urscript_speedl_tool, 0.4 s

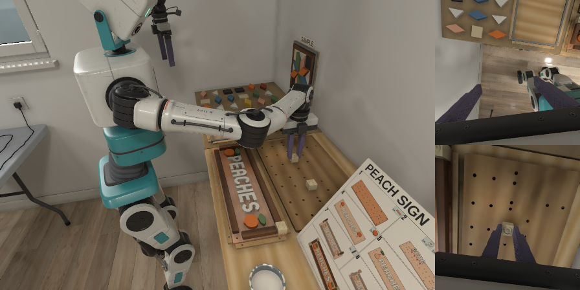R 255 606 784, 0 100 0, 99 0 15, 27. L -262 314 1205, 0 100 0, 41 0 -91, 128. Base. Camera 635, -4 56 82, 100 8 0

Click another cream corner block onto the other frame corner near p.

speedl(in_tool([0.000, 0.000, -0.040, 0.00, 0.00, 0.00]), a=5) # right
rq_move(226) # right
speedl(in_tool([0.000, 0.000, 0.000, 0.00, 0.00, 0.00]), a=5) # left
rq_move(0) # left
set_base([0.000, 0.000, 0.000])
